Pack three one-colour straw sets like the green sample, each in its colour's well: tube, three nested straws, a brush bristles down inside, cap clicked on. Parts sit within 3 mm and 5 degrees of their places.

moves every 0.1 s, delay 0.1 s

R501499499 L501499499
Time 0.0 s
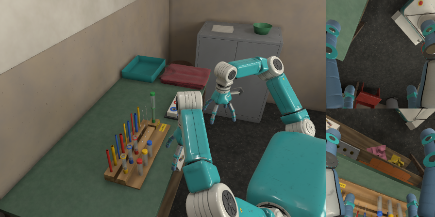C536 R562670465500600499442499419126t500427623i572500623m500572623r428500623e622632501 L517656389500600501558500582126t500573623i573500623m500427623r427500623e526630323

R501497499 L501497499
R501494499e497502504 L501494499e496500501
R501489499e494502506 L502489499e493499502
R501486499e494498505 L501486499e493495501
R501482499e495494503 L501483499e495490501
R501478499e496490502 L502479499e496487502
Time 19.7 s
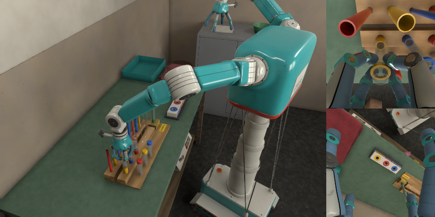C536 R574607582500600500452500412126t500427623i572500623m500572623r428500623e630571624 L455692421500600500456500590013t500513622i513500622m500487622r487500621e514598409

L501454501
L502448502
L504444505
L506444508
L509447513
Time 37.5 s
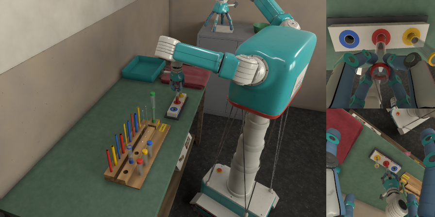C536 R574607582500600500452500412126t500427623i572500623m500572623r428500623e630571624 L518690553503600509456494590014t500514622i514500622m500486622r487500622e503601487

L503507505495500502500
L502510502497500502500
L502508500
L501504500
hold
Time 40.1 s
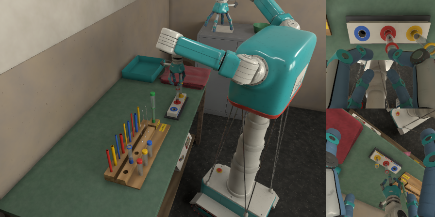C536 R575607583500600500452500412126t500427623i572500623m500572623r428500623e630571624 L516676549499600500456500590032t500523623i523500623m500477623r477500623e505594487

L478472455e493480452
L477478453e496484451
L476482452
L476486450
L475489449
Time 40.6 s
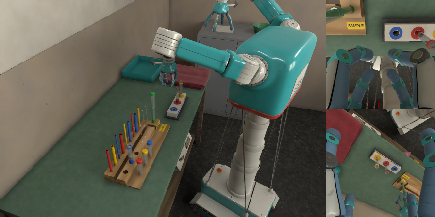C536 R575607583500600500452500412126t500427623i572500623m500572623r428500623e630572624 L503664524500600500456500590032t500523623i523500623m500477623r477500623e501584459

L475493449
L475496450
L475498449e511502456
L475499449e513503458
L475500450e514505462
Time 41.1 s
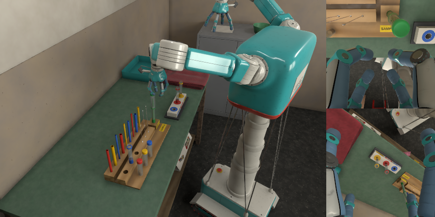C536 R574607582500600500452500412126t500427623i572500623m500572623r428500623e630572624 L490662496500600500456500590032t500523623i523500623m500477623r477500623e505585432

L474502449e515506465
L475503449
L475504449
L475507450
L475509450500500500500
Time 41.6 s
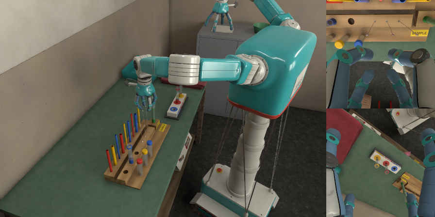C536 R575607582500600500452500412126t500427623i572500623m500572623r428500623e630571624 L476664469499600500456500590032t500523623i523500623m500477623r477500623e514588413

L476513451
L476516452
L477521454500500500500
L479525457
L485526467
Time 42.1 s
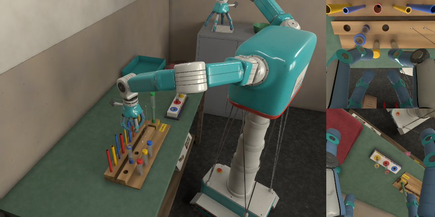C536 R575607582500600500452500412126t500427623i572500623m500572623r428500623e630571624 L464674443500600500456500590032t500523623i523500623m500477623r477500623e519591406

L490525479
L496515490
L499504497
hold
hold
hold
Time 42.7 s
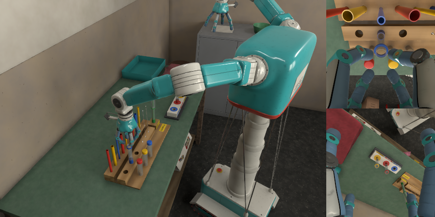C536 R575607582500600500452500412126t500427623i572500623m500572623r428500623e630571624 L460682435500600500456500590032t500523623i523500623m500477623r477500623e517594407

hold
hold
L501499501
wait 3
L501508500
L501517500e493502508
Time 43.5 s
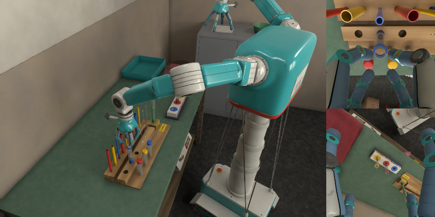C536 R575607582500600500452500412126t500427623i572500623m500572623r428500623e630571624 L460682436500600500456500590032t500523623i523500623m500477623r477500623e517594407

L500521499
L499520499
L501519499
L501515500
L501509500
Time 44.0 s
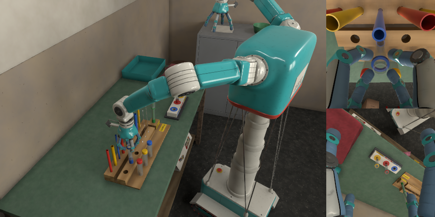C536 R575607582500600500452500412126t500427623i572500623m500572623r428500623e630571624 L460693436500600500456500590032t500523623i523500623m500477623r477500623e513597411

hold
hold
hold
Lt500496500i496500500m500504500r507500500
Lr509500500
Lt500496500m500504500r504500500
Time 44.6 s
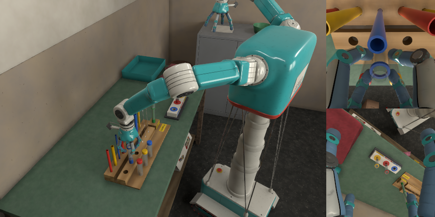C536 R575607582500600500452500412126t500427623i572500623m500572623r428500623e630571624 L460696436500600500456500590032t500523623i523500623m500477623r478500623e512598412

Lt500496500i496500500m500504500r504500500
Lt500496500i496500500m500504500
Lt500496500m500504500
Lt500499500i499500500m500501500
Lt500491495i486500493m500514493r515500493
Lt500483489i475500484m500525483r526500483
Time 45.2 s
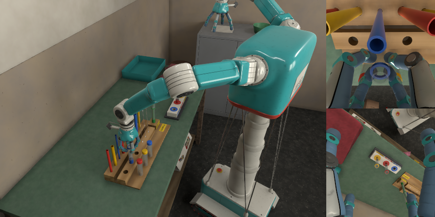C536 R575607582500600500452500412126t500427623i572500623m500572623r428500623e630571624 L460696436500600500456500590018t500516623i517500623m500484623r485500623e512598412

Lt500480487i472500480m500528480r528500479
L500492499t500482489i474500482m500525483r526500481
L500480499i474500482m500525483r526500481
L501468501t500482488i473500481m500526481r527500480
L502461502
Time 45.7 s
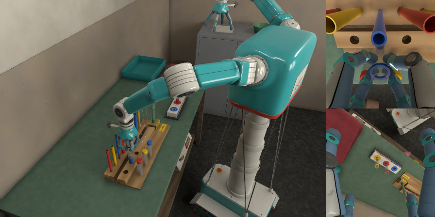C536 R574607582500600500452500412126t500427623i572500623m500572623r428500623e630571624 L460692436500600500456500590013t500513621i514500621m500487621r488500622e513596411

L507457507
L513454516
L520459526t500481488i471500480m500527481r528500479
L527471535
L530481542
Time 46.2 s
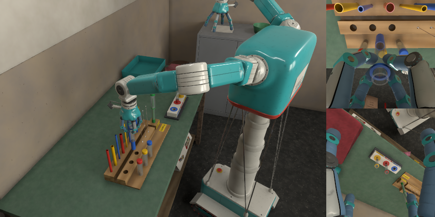C536 R575607582500600500452500412126t500427623i572500623m500572623r428500623e630571624 L465671443500600500456500590013t500513621i514500621m500487621r488500622e521591404

L530487545501500499500
L528491546
L526494547502500499500e487494518
L524495548503500499500e485493523
L523495548
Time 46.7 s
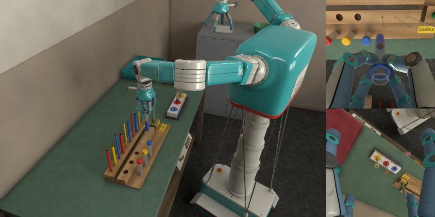C536 R575607582500600500452500412126t500427623i572500623m500572623r428500623e630571624 L480664467500600501456499590013t500513621i514500621m500487621r488500622e517589408

L523497548502500499500
L522498548503500499500
L522500548503500499500
L521502548503500499500
L522504548502500499500e485497542
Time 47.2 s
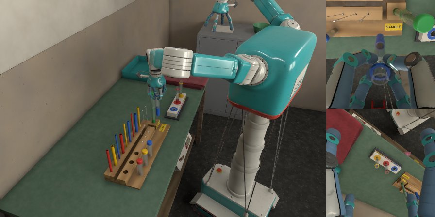C536 R575607582500600500452500412126t500427623i572500623m500572623r428500623e630572624 L490663491502600505456496590013t500513621i514500621m500487621r488500622e508586424

L522507547502500499500e487497544
L523512546503500499500e489502544
L523517543503500499500e491506544
L523522540503500499500e492512542
L523527538e494515543
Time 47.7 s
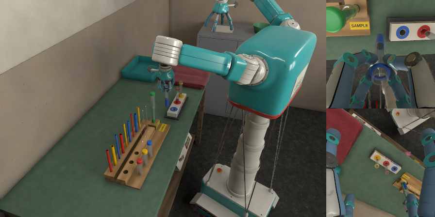C536 R575608582500600500452500412126t500427623i572500623m500572623r428500623e630572624 L502668517504599509456493590013t500513621i514500621m500487621r488500622e501587448

L520529532502500500500
L514528522502500500500
L508521512
L503509504
hold
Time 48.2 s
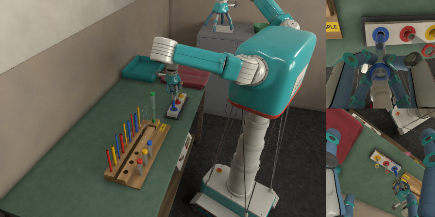C536 R574607583500600500452500412126t500427623i572500623m500572623r428500623e630572624 L511684534505599513456491589013t500513621i514500621m500487621r488500622e499595465

hold
hold
Lt500482489i472500480m501526482
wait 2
L500498498
hold
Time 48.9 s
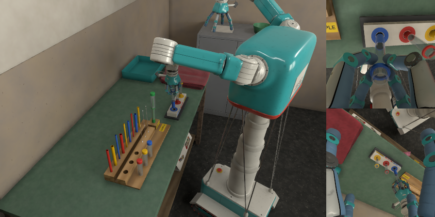C536 R575607582500600500452500412126t500427623i572500623m500572623r428500623e630572624 L511684534504599513456490589013t500513621i514500621m500487621r488500622e499595466

hold
L501499500
hold
L503503501
L504508501
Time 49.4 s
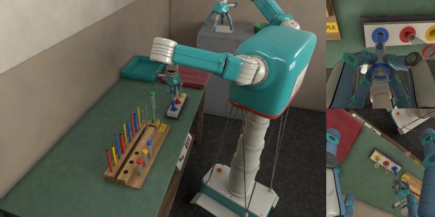C536 R575607582500600500452500412126t500427623i572500623m500572623r428500623e630572624 L511685534504599513456490589013t500513621i514500621m500487621r488500622e499595465

L503508501
L501505500
L501505499
L501506499
L501504499
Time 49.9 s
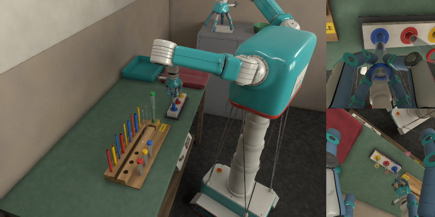C536 R575607582500600500452500412126t500427623i572500623m500572623r428500623e630572624 L512689535504599513456490589013t500513621i514500621m500487621r488500622e498598467

hold
L501499500
Lm501526483
hold
hold
L502499502497500501500
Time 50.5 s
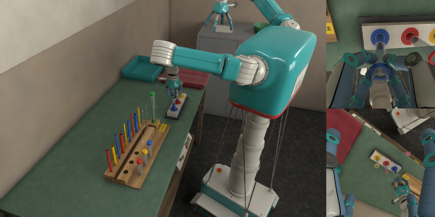C536 R575607582500600500452500412126t500427623i572500623m500572623r428500623e630572624 L512690535504599513456490589013t500513621i514500621m500487621r488500622e498599468

L503499506495500502500
L503500507494500503500
L503502506494500503500i473501481m501525483r527501480
L502507504495500502500
L501511503497500501500
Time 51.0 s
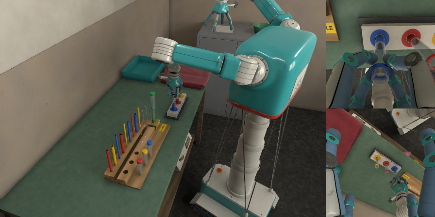C536 R575607582500600500452500412126t500427623i572500623m500572623r428500623e630572624 L513691538501600504456497590013t500513621i514500621m500487621r488500622e500599475

L501509501
L501504500
L501500500500500500500
hold
hold
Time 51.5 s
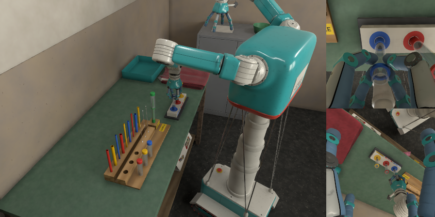C536 R575607582500600500452500412126t500427623i572500623m500572623r428500623e630572624 L513695538501600501456499590013t500513621i514500621m500487621r488500622e500602478

L500498499
Lt500487492i479501487m501520488r522501486
Lt500495498i492500496m500507497r508500496
Lt500501500i501500500m500499500r499500500
Lt500502500i502500500m500498500r498500500
Lt500503500i503500500m500497500r497500500
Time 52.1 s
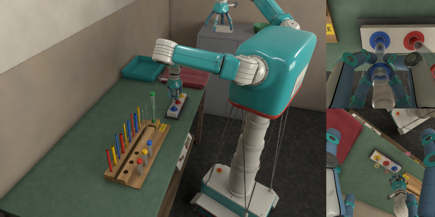C536 R575607582500600500452500412126t500427623i572500623m500572623r428500623e630572624 L513695538501600502456499590017t500515622i516500622m500485622r486500622e500602478

Lt500504500i503500500m500496500r497500500
Lt500506500i505500500m500494500r493500500
Lt500505501i505500501m500495501r493500501
Lm500496501
Lt500502501
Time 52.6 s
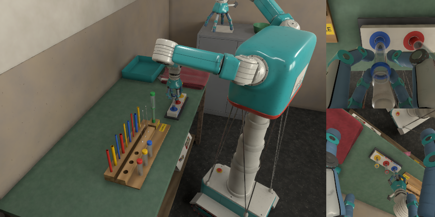C536 R575607582500600500452500412126t500427623i572500623m500572623r428500623e630572624 L513695538501600502456499590029t500521622i521500622m500479622r479500623e500601478

L501497500
L501487500m500499500
L500476499e501484495
L499469497e502478493
L497466494e501479487
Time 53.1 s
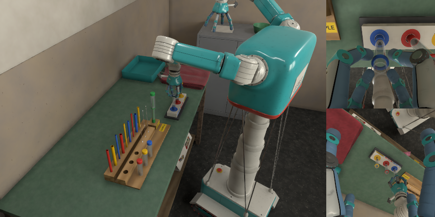C536 R574607582500600500452500412126t500427623i572500623m500572623r428500623e630571624 L513688538501600502456499590032t500523623i522500623m500477623r478500623e500598477

L490465484
L483464473
L478465466
L476468464
L474473462
